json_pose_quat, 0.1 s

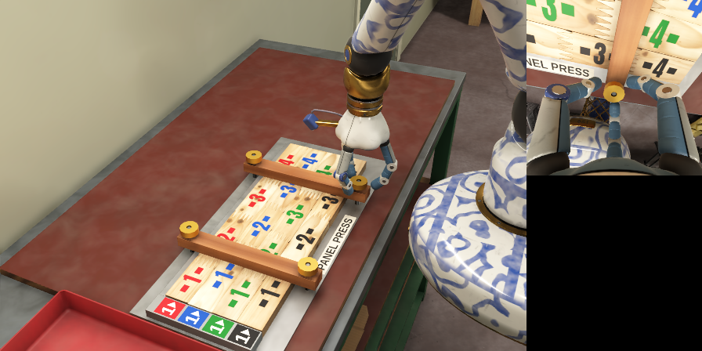R 344 -12 72, 0 0 -100, -30 -95 0, 43, tips 0 -29 146, 26 14 146, -25 16 146. Base. Camera 89 854 722, 38 -72 -58, -90 -44 -3
{"arm": {"position": [0.344, -0.012, 0.072], "rotation": [0.001, -0.988, 0.152, 0.000], "gripper": 0.043, "thumb": [0.000, -0.029, 0.146], "index": [0.026, 0.014, 0.146], "middle": [-0.025, 0.016, 0.146]}, "base": [0.000, 0.000, 0.000]}

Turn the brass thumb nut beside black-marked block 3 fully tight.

{"arm": {"position": [0.344, -0.012, 0.086], "gripper": 0.044, "index": [0.026, 0.015, 0.146], "middle": [-0.026, 0.015, 0.147]}}
